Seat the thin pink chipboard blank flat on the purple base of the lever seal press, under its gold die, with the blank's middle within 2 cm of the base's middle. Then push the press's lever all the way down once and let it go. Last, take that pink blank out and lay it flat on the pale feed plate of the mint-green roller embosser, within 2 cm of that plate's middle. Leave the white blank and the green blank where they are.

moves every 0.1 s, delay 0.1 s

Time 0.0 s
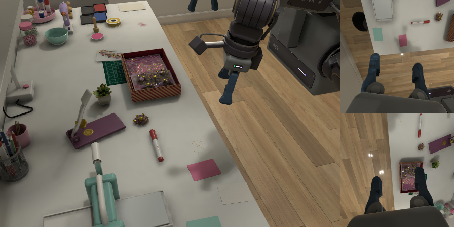C541 R526604492494597479412484454072e566559549 L529603388484599506508495600072e593561404

hold
R500498500 L500498500
R500492500e500492500 L500492500e500492500
R500484500e500484500 L500484500e500484500
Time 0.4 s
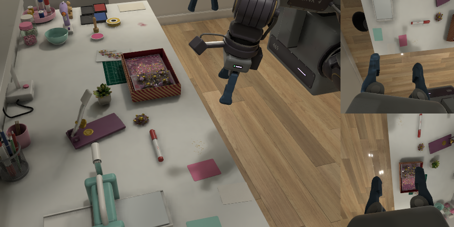C541 R526603492494597479412485454072e567559548 L529603388484599506508495600072e592561404

R500475500e500476500 L500475500e500476501
R500468500e502471497 L500468500e498472505
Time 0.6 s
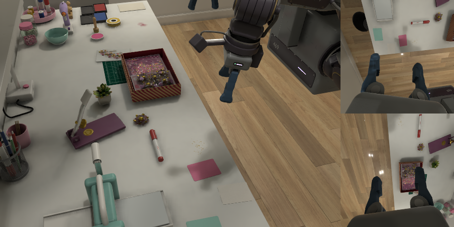C541 R526601492494597479412484454072e567555548 L529600388484599506508495600072e592557404

R500467500e503470497 L500466500e498471506
R500468500e502470498 L500468500e498471504
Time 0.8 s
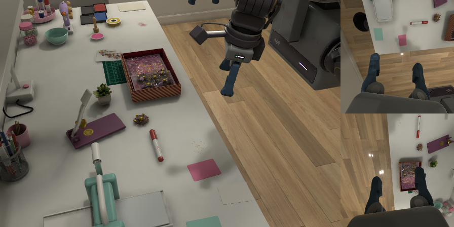C541 R526596492494597479412485454072e567550548 L529595388484599506508495600072e592553405

R500471500e501471499 L500471500e499472501
R500471500e500471499 L500472500e499472501
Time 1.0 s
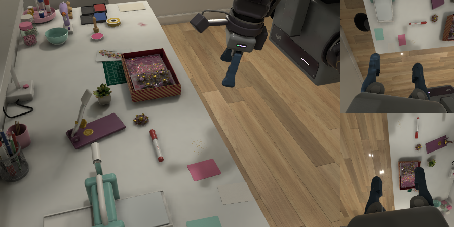C541 R526590492494597479412484454072e567546548 L529590388484599506508495600072e592548405

R500473500e500472500 L500473500e500472500
R500473500e500472500 L500473500e500472500
